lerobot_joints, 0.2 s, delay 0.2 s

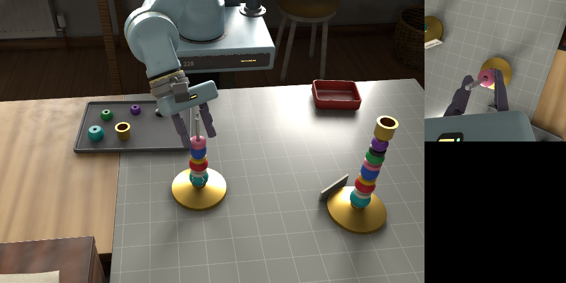R joints -6 43 -30 89 61 52 74, 719 -72 141, 55 28 -79, 45 -89 0, 40. Torso joints 449. Camera 1293 -91 656, -74 8 -67, 10 100 0
{"j1.pos": -5.7, "j2.pos": 43.5, "j3.pos": -29.9, "j4.pos": 88.8, "j5.pos": 60.6, "j6.pos": 51.7, "j7.pos": 73.9, "grip.pos": 56, "t1.pos": 449.0}

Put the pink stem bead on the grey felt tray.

{"j1.pos": -5.6, "j2.pos": 43.5, "j3.pos": -29.9, "j4.pos": 88.8, "j5.pos": 60.6, "j6.pos": 51.7, "j7.pos": 73.9, "grip.pos": 1, "t1.pos": 448.9}
